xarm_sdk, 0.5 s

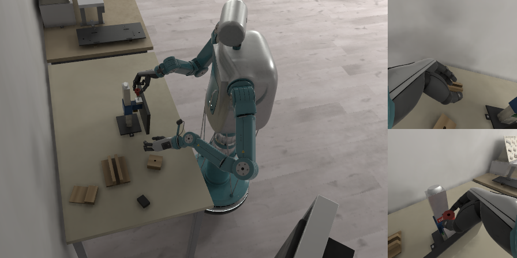R 505 -81 252, 44 54 -72, 76 -65 -3, 14, tips 17 26 124, 15 65 125, 6 45 62. L 448 236 222, 48 -67 -57, -81 -58 0, 30, tips 16 -24 124, 21 -70 125, 4 -69 125. Base. Camera 465 1312 1596, -13 -63 -76, -99 10 9
right.set_servo_cartesian([504.8, -80.7, 252.1, -177.9, -44.1, 48.1])
right.set_gripper_position(122)
right.move_thumb(16.5, 26.4, 124.3)
right.move_index(15.3, 65.4, 125.4)
right.move_middle(6.1, 44.9, 62.5)
left.set_servo_cartesian([448.3, 236.2, 222.2, -179.9, -55.2, -54.5])
left.set_gripper_position(269)
left.move_thumb(15.7, -24.1, 124.2)
left.move_index(21.4, -69.6, 125.5)
left.move_middle(4.5, -69.4, 125.1)
base.move(0.0, 0.0, 0.0)

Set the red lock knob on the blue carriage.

right.set_servo_cartesian([503.4, -78.0, 240.6, -177.7, -44.0, 48.6])
right.set_gripper_position(0)
right.move_thumb(18.4, 47.4, 118.2)
right.move_index(18.9, 44.3, 118.3)
right.move_middle(6.1, 45.0, 62.4)
left.set_servo_cartesian([448.3, 236.2, 222.4, -179.9, -55.3, -54.5])
left.move_thumb(15.6, -24.2, 124.2)
left.move_index(22.1, -69.4, 125.5)
left.move_middle(4.5, -69.6, 125.0)
base.move(0.0, 0.1, 0.0)
